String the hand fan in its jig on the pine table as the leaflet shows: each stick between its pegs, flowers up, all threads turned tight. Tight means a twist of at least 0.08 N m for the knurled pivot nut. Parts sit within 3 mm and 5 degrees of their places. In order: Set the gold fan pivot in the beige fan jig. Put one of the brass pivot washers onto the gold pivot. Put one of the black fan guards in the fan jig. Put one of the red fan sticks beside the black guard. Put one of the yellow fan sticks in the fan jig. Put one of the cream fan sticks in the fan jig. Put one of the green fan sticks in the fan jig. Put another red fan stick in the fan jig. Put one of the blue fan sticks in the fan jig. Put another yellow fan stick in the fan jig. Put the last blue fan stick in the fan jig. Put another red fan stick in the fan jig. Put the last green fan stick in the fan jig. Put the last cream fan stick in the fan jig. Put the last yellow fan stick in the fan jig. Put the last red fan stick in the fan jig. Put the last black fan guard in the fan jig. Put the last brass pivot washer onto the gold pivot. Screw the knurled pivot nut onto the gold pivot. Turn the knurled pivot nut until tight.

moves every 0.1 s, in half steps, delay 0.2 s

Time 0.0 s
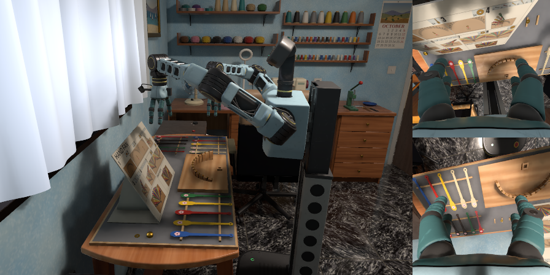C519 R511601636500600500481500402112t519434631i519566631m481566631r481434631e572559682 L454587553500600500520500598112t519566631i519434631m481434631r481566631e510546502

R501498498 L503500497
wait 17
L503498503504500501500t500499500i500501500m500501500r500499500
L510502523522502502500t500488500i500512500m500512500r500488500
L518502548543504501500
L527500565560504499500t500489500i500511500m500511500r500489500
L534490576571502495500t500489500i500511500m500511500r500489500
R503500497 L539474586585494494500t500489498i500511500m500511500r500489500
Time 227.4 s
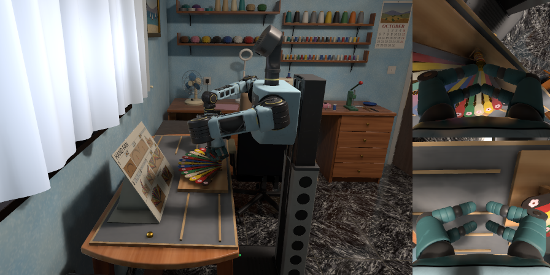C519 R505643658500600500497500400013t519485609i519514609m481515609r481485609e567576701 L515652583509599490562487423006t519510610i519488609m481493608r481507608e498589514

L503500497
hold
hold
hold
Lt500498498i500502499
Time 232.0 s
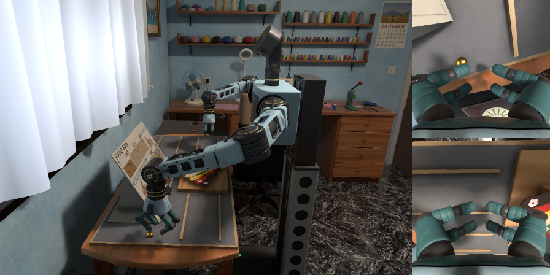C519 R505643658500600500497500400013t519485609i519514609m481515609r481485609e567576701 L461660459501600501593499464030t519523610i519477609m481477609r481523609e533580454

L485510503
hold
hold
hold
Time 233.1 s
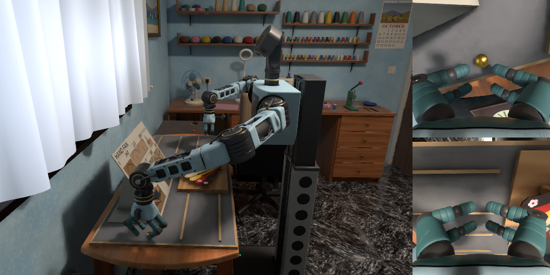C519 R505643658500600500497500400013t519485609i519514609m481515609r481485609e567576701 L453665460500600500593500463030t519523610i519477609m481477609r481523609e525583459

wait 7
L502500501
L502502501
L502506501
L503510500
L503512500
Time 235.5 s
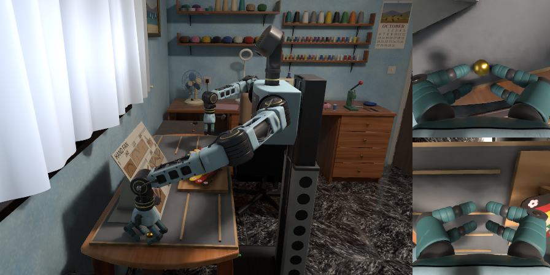C519 R505643658500600500497500400013t519485609i519514609m481515609r481485609e567576701 L453670460500600500593500463030t519522609i519477609m481477609r481523609e524586461

hold
hold
Lt500495500i500505500m500505500r500495500
hold
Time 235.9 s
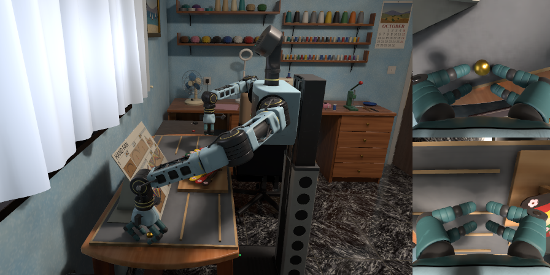C519 R505643658500600500497500400013t519485609i519514609m481515609r481485609e567576701 L453670460500600500593500463030t519523609i519477609m481477609r481523609e524586460

Lt500495500i500505500r500495500
Lt500495500i500505500m500505500r500495500
Lt500497500i500505500m500505500r500495500
Lt500501500i500500499r500495500
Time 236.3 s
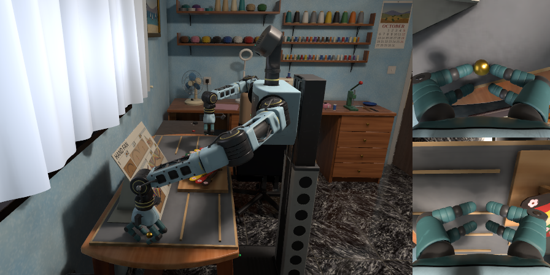C519 R505643658500600500497500400013t519485609i519514609m481515609r481485609e567576701 L453670460500600500593500463021t519518609i519481609m481481609r481519609e524586460

Li500500499m500505500r500495500
Lm500505500r500495500
L503500500r500495501
Lm500505500r500495500
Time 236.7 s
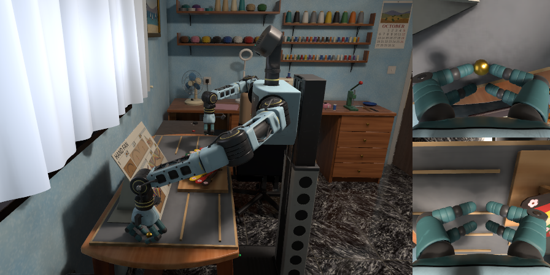C519 R505643658500600500497500400013t519485609i519514609m481515609r481485609e567576701 L453670460500600500593500463021t519519609i519481609m481487609r481513609e524586460

Lm500505500r500495500
Lr500495500
Lm500505500r500496500
L502502501t500498499i500503499m500501499r500499498
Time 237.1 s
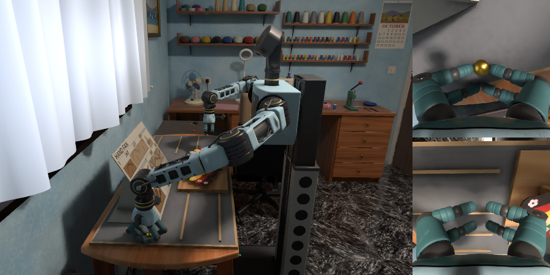C519 R505643658500600500497500400013t519485609i519514609m481515609r481485609e567576701 L453670460500600500593500463021t519519609i519481609m481491609r481508609e524586460

Lt500497498i500505497m500503497r500497496
L500500500m500502497
Lt500497499i500504498m500503498
Lr500497498
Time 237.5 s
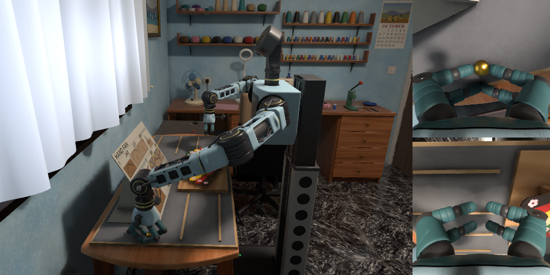C519 R505643658500600500497500400013t519485609i519514609m481515609r481485609e567576701 L453670460500600500593500463019t519518608i519483608m481493608r481506608e524586461

L503500500
hold
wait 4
L503476500
L503452500500498500500
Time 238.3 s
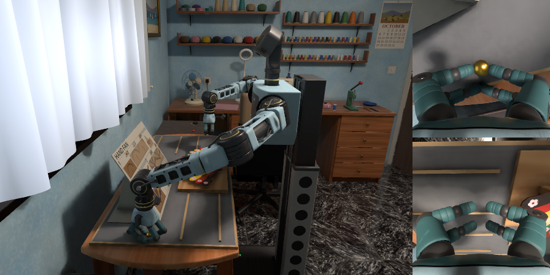C519 R505643658500600500497500400013t519485609i519514609m481515609r481485609e567576701 L453670460500600500593500463019t519517608i519482608m481494608r481506608e524586461

L500414500502492501500
L503388503500482500500
L512372517501472498500
L524372535501466498500
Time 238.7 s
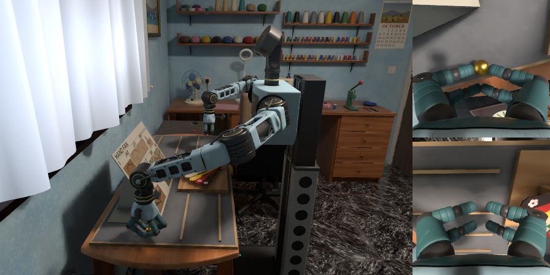C519 R505643658500600500497500400013t519485609i519514609m481515609r481485609e567576701 L453660460499600500594501467019t519517609i519482608m481494608r481506608e526582458

L541396564501462498500
L557426592501460498500
L569456612501460498500e534484481
L575478623501460498500e527488486
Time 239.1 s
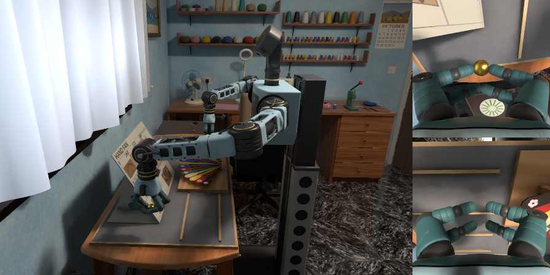C519 R505643658500600500497500400013t519485609i519514609m481515609r481485609e567576701 L456644466499600500598501483019t519517609i519482608m481494608r481506608e531578455

L579490628501460498500
L580496630501460498500
L580498630501460498500
L580500630501458498500
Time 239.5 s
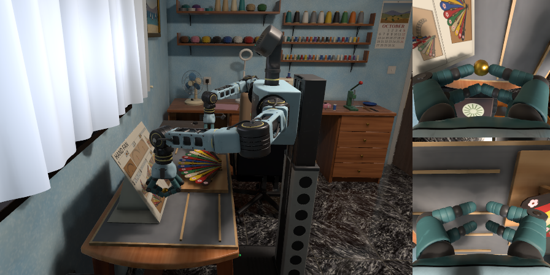C519 R505643658500600500497500400013t519485609i519514609m481515609r481485609e567576701 L467640485499600499600501504019t519517609i519482608m481494608r481506608e536576452

L580500630504458498500
L580500630504460498500e465498518
L581500632504460498500e454498525
L580500630501460498500
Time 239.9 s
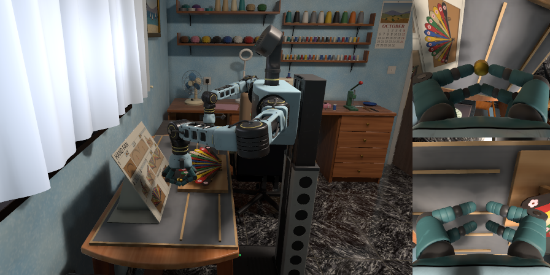C519 R505643658500600500497500400013t519485609i519514609m481515609r481485609e567576701 L479640505499600499597501526019t519517609i519482608m481494608r481506608e535576452

L580498630501460498500
L580498630501460498500
L580498630503460500500
L580500630503460500500
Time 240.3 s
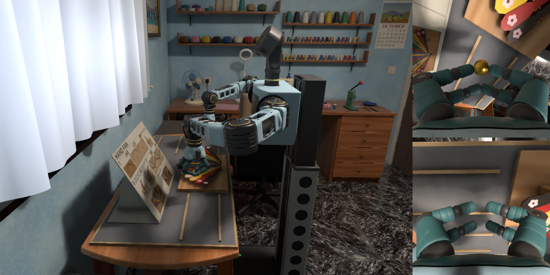C519 R505643658500600500497500400013t519485609i519514609m481515609r481485609e567576701 L493640528499600499587501548019t519517609i519482608m481494608r481506608e525576459

L582500628503460500500
L580500630503460500500e412510609
L580500630501460498500
L580500630501460498500
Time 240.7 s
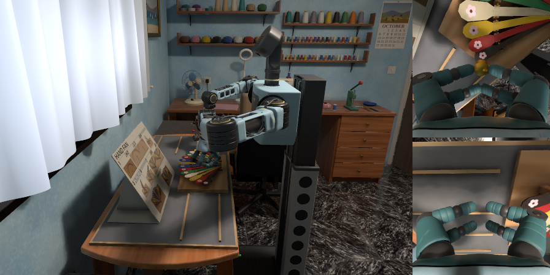C519 R505643658500600500497500400013t519485609i519514609m481515609r481485609e567576701 L505640548499600499575501566019t519517609i519482608m481494608r481506608e511578472

L583500629503460500500
L580502627503460500500e453542644
L571510612503466500500e489626630
L561520596503470500500e538700616
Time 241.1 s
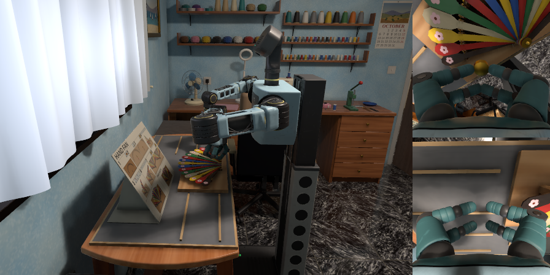C519 R505643658500600500497500400013t519485609i519514609m481515609r481485609e567576701 L517640568499600499559501581019t519517609i519482608m481494608r481506608e500581494

L550530574504474498500e572716592
L537540550503480500500e569656561
L523546529e546586532
L513536513
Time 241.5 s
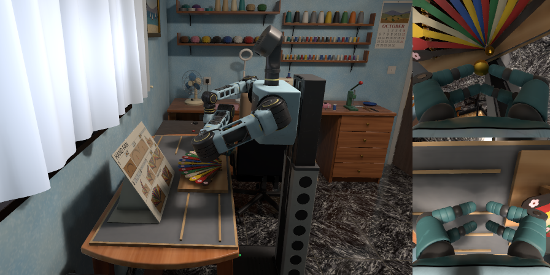C519 R505643658500600500497500400013t519485609i519514609m481515609r481485609e567576701 L525644581501600500547500588019t519517609i519483608m481494608r481506608e506609510

hold
hold
hold
hold
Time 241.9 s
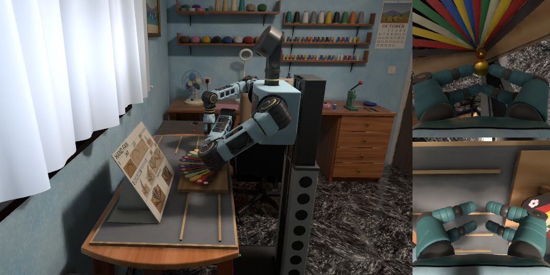C519 R505643658500600500497500400013t519485609i519514609m481515609r481485609e567576701 L526649583500600500545500589019t519517609i519483608m481494608r481506608e509614512

hold
hold
hold
L503500497
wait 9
L497500500
L493500502
L489500504
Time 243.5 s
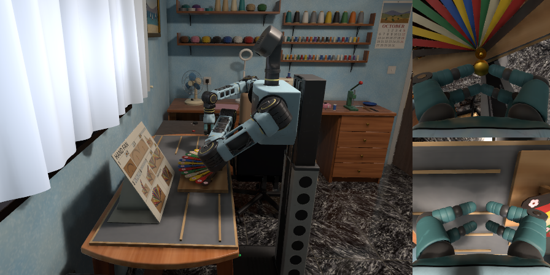C519 R505643658500600500497500400013t519485609i519514609m481515609r481485609e567576701 L526649583500600500545500589019t519517609i519483608m481494608r481506608e509614512

L488500506
L488500506
L488502506
L490504502
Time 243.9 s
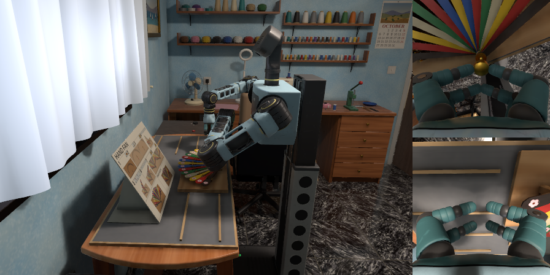C519 R505643658500600500497500400013t519485609i519514609m481515609r481485609e567576701 L524649584500600500545500589019t519517609i519483608m481494608r481506608e508614512

L494506501
L498506499
L501508498
L501508498
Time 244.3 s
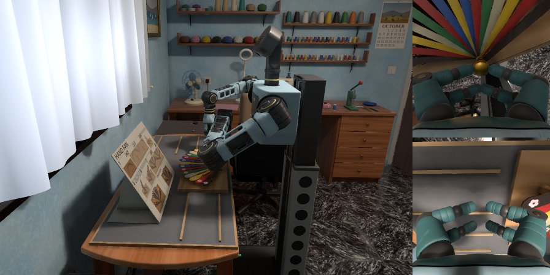C519 R505643658500600500497500400013t519485609i519514609m481515609r481485609e567576701 L523650585500600500545500589019t519517609i519483608m481494608r481506608e508613512

L501508498
L501506498
hold
hold
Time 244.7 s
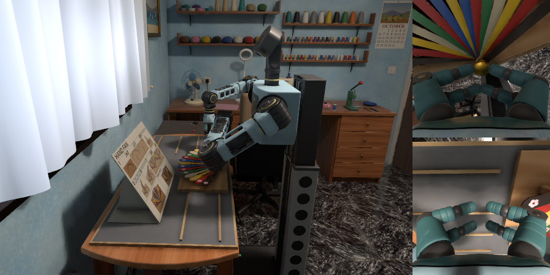C519 R505643658500600500497500400013t519485609i519514609m481515609r481485609e567576701 L522651585500600500545500589019t519517609i519483608m481494608r481506608e509614512

hold
L498502490500546500500
L493500487500594500500
L487500481500632500500
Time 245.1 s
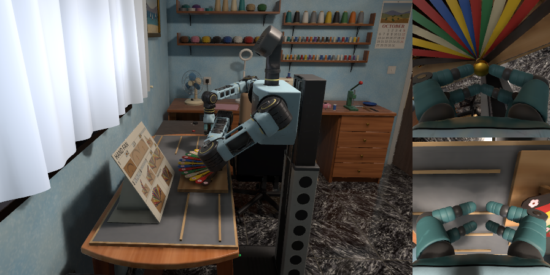C519 R505643658500600500497500400013t519485609i519514609m481515609r481485609e567576701 L522652585500600500548500588018t519517608i519483608m481494608r481506608e508614511

L483500483500648500500e471446479
L479500488500654500500
L477500494500656500500
L476500498500656500500
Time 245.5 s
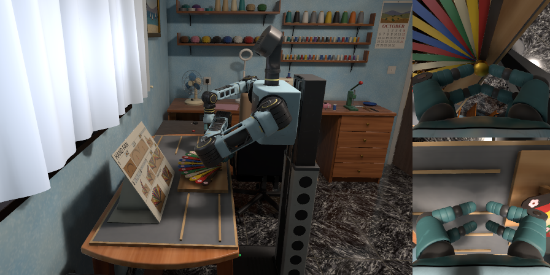C519 R505643658500600500497500400013t519485609i519514609m481515609r481485609e567576701 L520652582500600500595500531018t519517608i519483608m481494608r481506608e504606508

L476500504500656500500
L478500508500656500500
L481500513500656500500
L486500517500656500500e484458520
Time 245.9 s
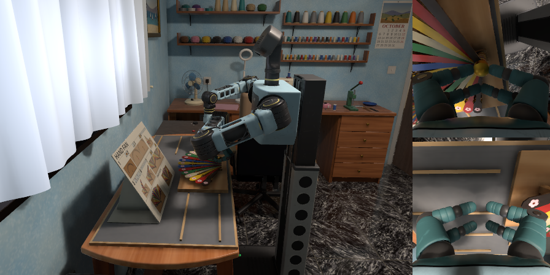C519 R505643658500600500497500400013t519485609i519514609m481515609r481485609e567576701 L516652583500600500591500459018t519517608i519483608m481494608r481506608e502601507

L489498520500656500500
L495498522500658500500
L500498523502656501500
L505500522502656501500
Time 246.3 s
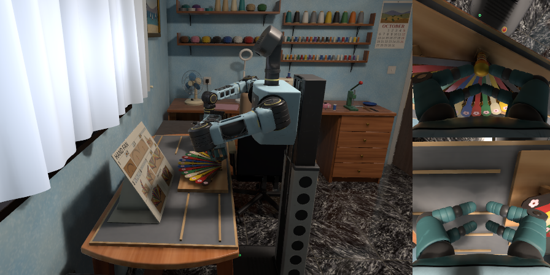C519 R505643658500600500497500400013t519485609i519514609m481515609r481485609e567576701 L514652586500600500529500404018t519517608i519483608m481494608r481506608e499595510

L511500522502656501500t500497498i500503499
L515500520499656502500
L517500517499656502500e494472529
L523498513500656500500e495472525
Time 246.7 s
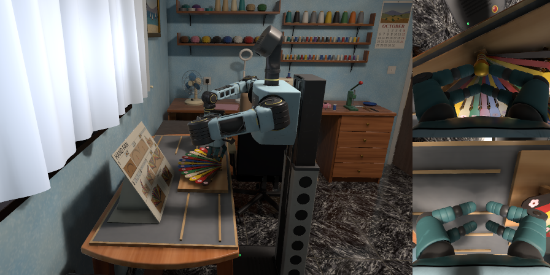C519 R505643658500600500497500400013t519485609i519514609m481515609r481485609e567576701 L514652589500600500448501415018t519517608i519483608m481494608r481506608e498591514

L525498507500656500500e496474520
L527498501502656501500e497476516
L527498496502656501500
L528500491500656500500
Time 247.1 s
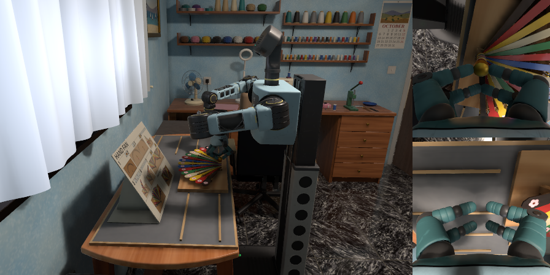C519 R505643658500600500497500400013t519485609i519514609m481515609r481485609e567576701 L518652592500600500400500494018t519517608i519482609m481494608r481506608e497585519

L524500486500656500500
L521500484500656500500
L518498478500656500500
L513498474500658500500
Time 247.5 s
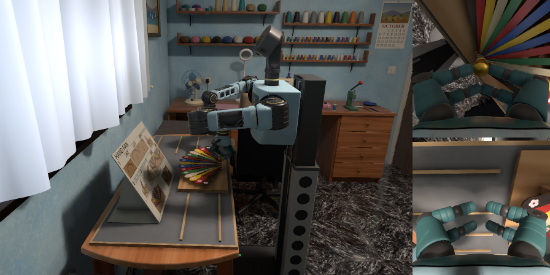C519 R505643658500600500497500400013t519485609i519514609m481515609r481485609e567576701 L522652590500600500429500571018t519517608i519482609m481494608r481506608e497582519

L507498475500650500500
L504500480500610500500e497478487
L502500488500564500500
hold
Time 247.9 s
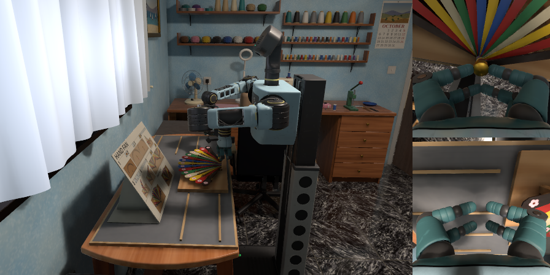C519 R505643658500600500497500400013t519485609i519514609m481515609r481485609e567576701 L523652587500600500494500600018t519517608i519482609m481494608r481506608e496580518

hold
hold
hold
Lt500499500i500503499m500502499r500498499
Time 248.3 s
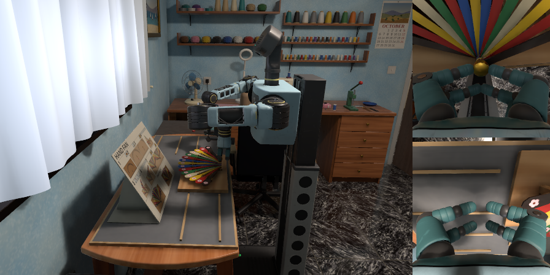C519 R505643658500600500497500400013t519485609i519514609m481515609r481485609e567576701 L523652586500600500513500599019t519517608i519482609m481494608r481506608e496578517

Li500501500m500501500r500499500
Lt500501500i500499500m500499500r500501500
Lt500503500i500497500m500497500r500503500
Lt500505500i500495500m500495500r500505500
Lt500507500i500493500m500487500r500514500
Lt500503500i500496500m500488500
Lt500499500i500501500m500490500
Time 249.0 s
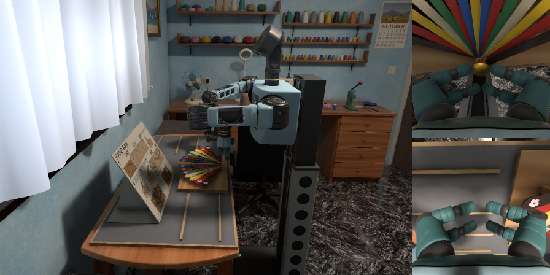C519 R505643658500600500497500400013t519485609i519514609m481515609r481485609e567576701 L523652586500600500513500599026t519521609i519479609m481490609r481510609e496578517

L501498498500492500500
L501498506500452500500r500502500
L500500513500406500500i500501500
L498500519500368500500
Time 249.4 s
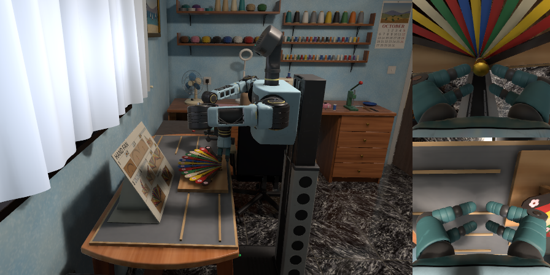C519 R505643658500600500497500400013t519485609i519514609m481515609r481485609e567576701 L523652587500600500507500600027t519521608i519478609m481479609r481521609e496578517

L494500521500350500500
L489500520500344500500
L485498516500342500500
L480498512500340500500e503520505
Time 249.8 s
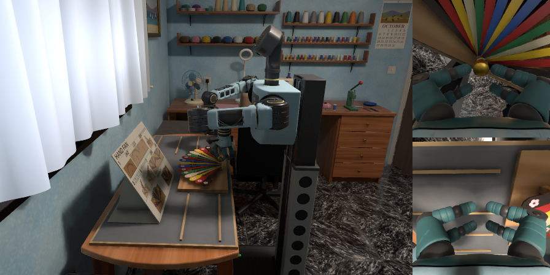C519 R505643658500600500497500400013t519485609i519514609m481515609r481485609e567576701 L522652589501600500446500584026t519521608i519478609m481478609r481521609e497581519

L477500507499340502500e501514498
L476500501500340500500
L477500497500342500500
L478500490500342500500
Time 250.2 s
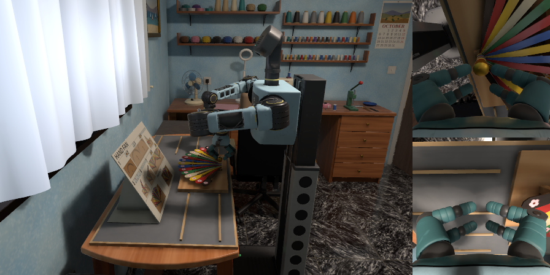C519 R505643658500600500497500400013t519485609i519514609m481515609r481485609e567576701 L519652592500600500401500513026t519521608i519478609m481478609r481521609e497584519

L480500486500342500500
L482498481500340500500
L488500477500340500500
L492500475500340500500
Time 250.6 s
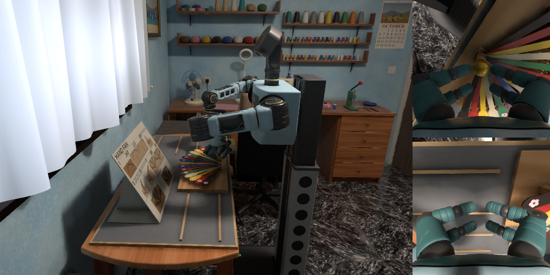C519 R505643658500600500497500400013t519485609i519514609m481515609r481485609e567576701 L515652590500600500433501426026t519521608i519478609m481478609r481521609e498589516

L499500473500342500500e507524472
L501500473500342500500e509524476
L509500474500342500500e509524476
L512500476500340500500
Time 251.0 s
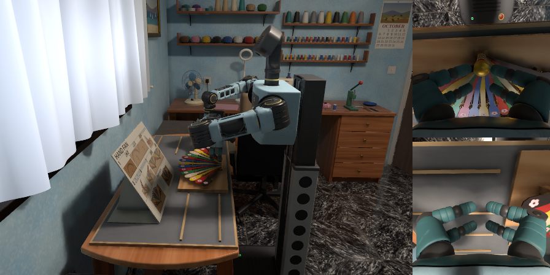C519 R505643658500600500497500400013t519485609i519514609m481515609r481485609e567576701 L514652587500600501502501400026t519521608i519478609m481478609r481521609e499592512

L518498478500340500500
L521498484500340500500
L526500487500342500500
L526500493500342500500
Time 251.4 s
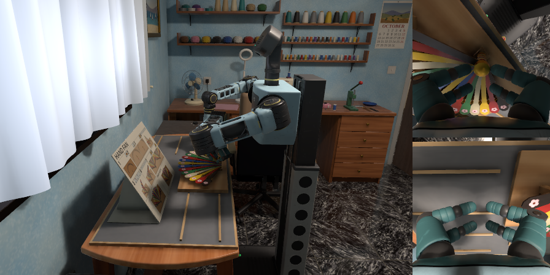C519 R505643658500600500497500400013t519485609i519514609m481515609r481485609e567576701 L515652583500600500578500437026t519521608i519478609m481478609r481521609e500597508

L527500496500342500500e520544504
L527500501500340500500e522546510
L525500507500344500500e523546516
L521500512500360500500e523544519
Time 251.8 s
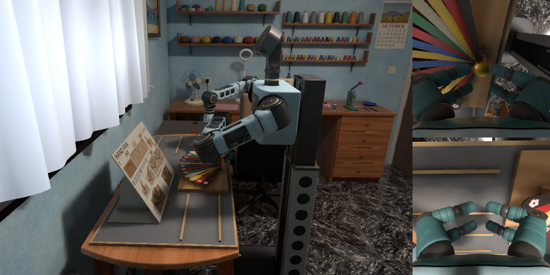C519 R505643658500600500497500400013t519485609i519514609m481515609r481485609e567576701 L519652582500600500598500518026t519521608i519478609m481478609r481521609e503604508

L517500511500380500500e520538519
L513498513500396500500e535552521
L508500512502408501500e576596530
L507500508500432500500e581596527
